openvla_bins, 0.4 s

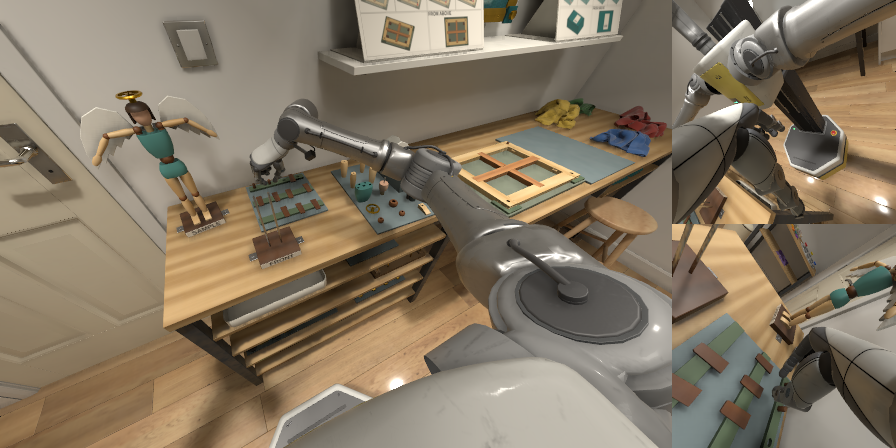R -210 -138 713, -15 41 90, -91 30 -28, 6, tips 16 35 134, 17 67 136, 7 47 80, -11 43 71. L -435 205 194, -1 69 72, -95 -24 22, 104, tips 9 10 133, 25 -112 135, 6 -113 135, -11 -113 131. Base. Head -26 46. Camera 501, 0 -69 -72

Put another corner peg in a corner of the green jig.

106 104 167 129 123 123 16 128 128 128 128 128 128 128 128 128 128 128 128 128 128 128 128 128 128 255 128 128 128 128 128 128 128 128 128 128 128 128 128 128 128 128 128
